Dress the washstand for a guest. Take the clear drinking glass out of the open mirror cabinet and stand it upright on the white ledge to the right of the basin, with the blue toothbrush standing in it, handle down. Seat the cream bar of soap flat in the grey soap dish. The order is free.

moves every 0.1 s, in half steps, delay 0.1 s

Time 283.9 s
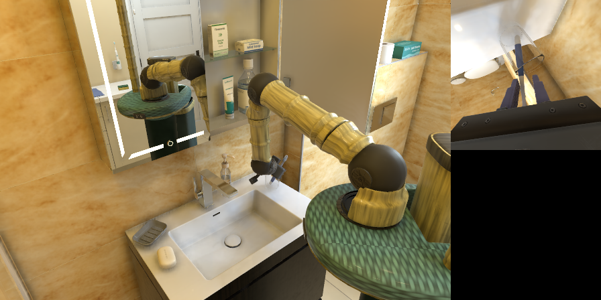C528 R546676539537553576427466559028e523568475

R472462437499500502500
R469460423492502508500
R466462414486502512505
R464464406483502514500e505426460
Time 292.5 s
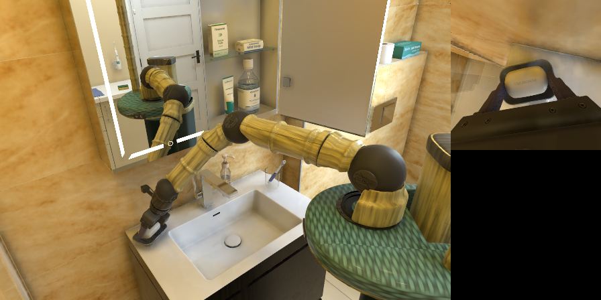C528 R418697474455587523546500589083e504595464

R502514500e500518502
R500510500
R500506500
R500502500500500500510
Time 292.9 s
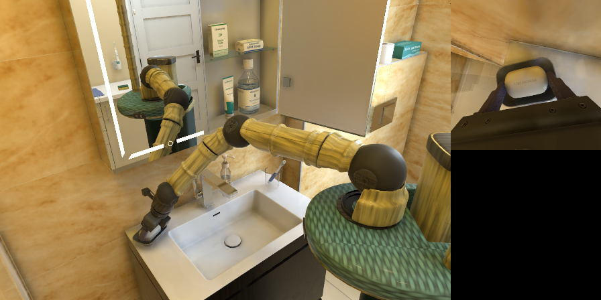C528 R419700474455586523546500589083e504598464

R500500500500500500507
hold
hold
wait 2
R500486500
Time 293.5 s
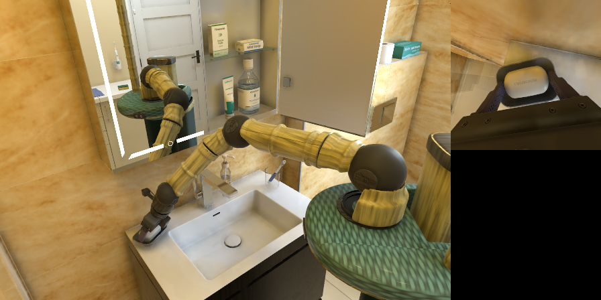C528 R418700474455586523546500589090e504598464

R502472500
R505458495
R509448487
R521442470
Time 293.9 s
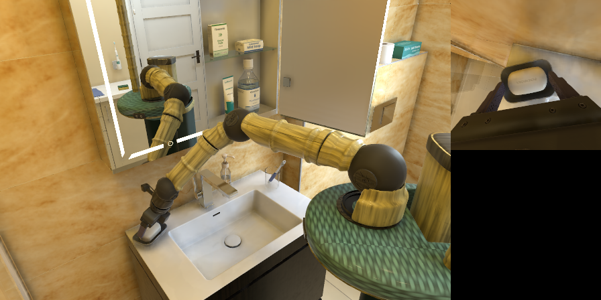C528 R419691473455586523546500589090e505590465

R534440453500500500504e516434508
R545442440e521436509
R551446432500500500507e517440504
R549454432e517446502
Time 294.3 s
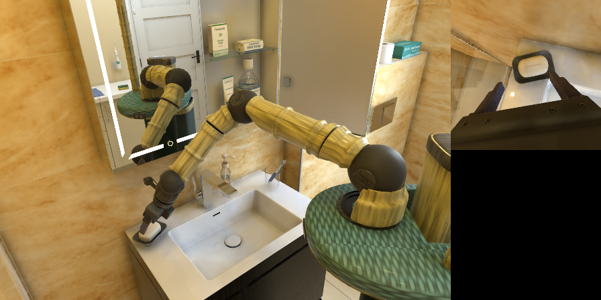C528 R428679461455586523546500589101e509576466

R544460438500500498509e514454499
R534468455e510468498
R523480468
R511490485
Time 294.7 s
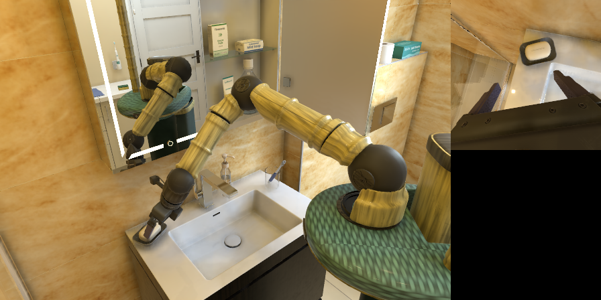C528 R436672451456587523546500589110e512569466

hold
hold
hold
hold
